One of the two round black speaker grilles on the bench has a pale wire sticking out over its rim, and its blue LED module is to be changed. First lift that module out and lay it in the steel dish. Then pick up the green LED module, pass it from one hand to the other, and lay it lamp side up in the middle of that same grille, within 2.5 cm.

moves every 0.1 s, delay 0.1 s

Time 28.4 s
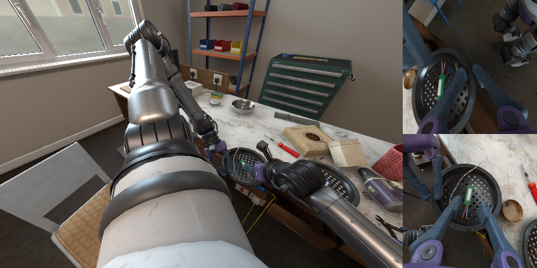C540 R551606324491572569599500513036e585566211 L528620327543568441410526465013e462514364

R506480460 L511500543
R505487471 L515500545
R503493483 L518500545
R501498492 L519501544
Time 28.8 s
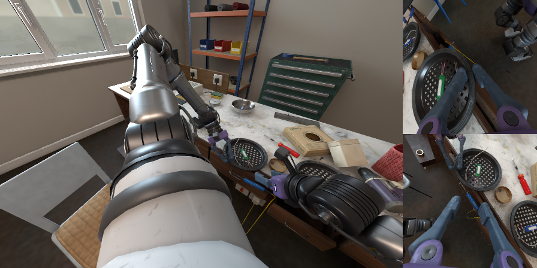C540 R553597308492572569599500513040e593563198 L533620346542568440410526465013e464518366

L517501543
R499500500 L514500538
L510501530
L506501516
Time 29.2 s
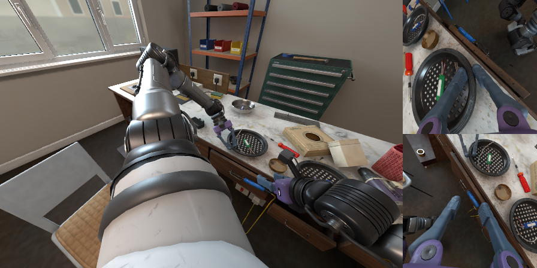C540 R553596306491572568599500513040e594562196 L541620364542568440410526465013e465529368

L502500505
hold
hold
L500500500500500500519
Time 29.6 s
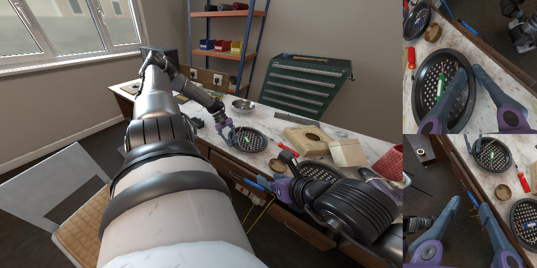C540 R553596306491572568599500513040e594562197 L542620368543568441410526465013e465533369

hold
hold
hold
L500499499
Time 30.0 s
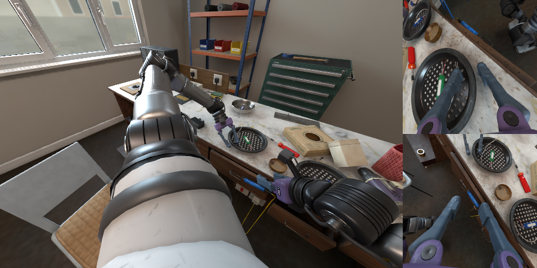C540 R553596306491572568599500513040e594562197 L542620369543568441410526465032e465533369

L499493499
L497486499501500500505e503480498
L491475502
L486465505500500500515
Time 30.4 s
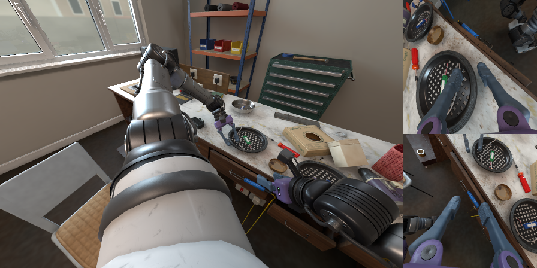C540 R553596306491572568599500513040e594562197 L541616368543569441410526465032e465528368

L482462511
L481466515499500500503
L485476513
L491486508
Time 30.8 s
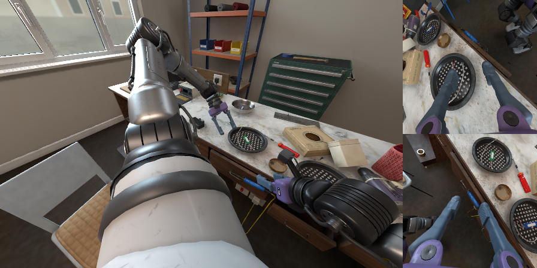C540 R553596306491572568599500513040e594562197 L534600374543569441410526465050e464514364

L496494503500501500500
hold
L500500500
hold
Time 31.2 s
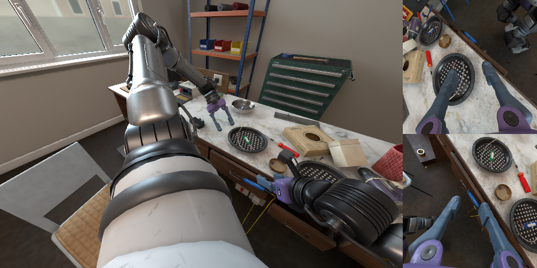C540 R553596306491572568599500513040e594562197 L532598375543568441410526465050e463511363

hold
hold
hold
hold
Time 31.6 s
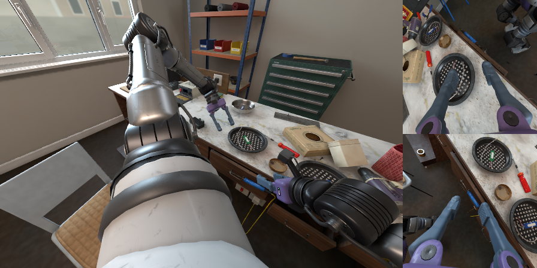C540 R553596306491572568599500513040e594562197 L532598375543568441410526465050e463511363

hold
hold
hold
hold
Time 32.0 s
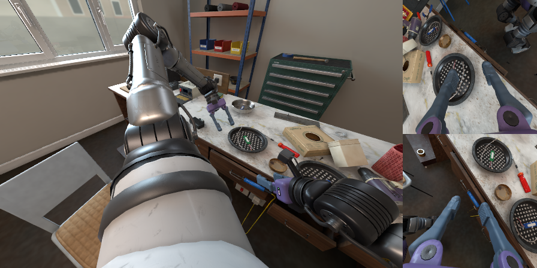C540 R553596306491572568599500513040e594562197 L532598375543568441410526465050e463511363

done
